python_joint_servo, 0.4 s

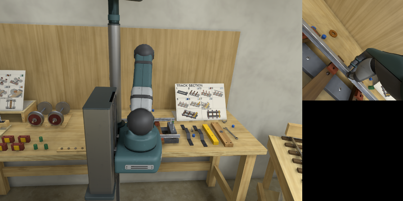R joints -87 40 111 -9 -11, 78 570 103, 12 3 -99, -11 99 1, 8, tips 15 35 125, 21 58 125, 4 57 125. Torso joints 703. Base. Camera 52 -802 781, 6 93 -37, 100 -4 4
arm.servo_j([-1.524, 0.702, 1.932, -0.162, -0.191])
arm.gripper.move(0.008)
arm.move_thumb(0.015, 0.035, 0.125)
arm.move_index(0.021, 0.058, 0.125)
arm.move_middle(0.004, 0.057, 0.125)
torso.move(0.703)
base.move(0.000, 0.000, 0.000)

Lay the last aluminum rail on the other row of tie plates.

arm.servo_j([-1.524, 0.709, 1.934, -0.176, -0.180])
arm.gripper.move(0.000)
arm.move_thumb(0.015, 0.045, 0.122)
arm.move_index(0.021, 0.052, 0.123)
arm.move_middle(0.005, 0.051, 0.123)
base.move(0.000, 0.000, -0.001)
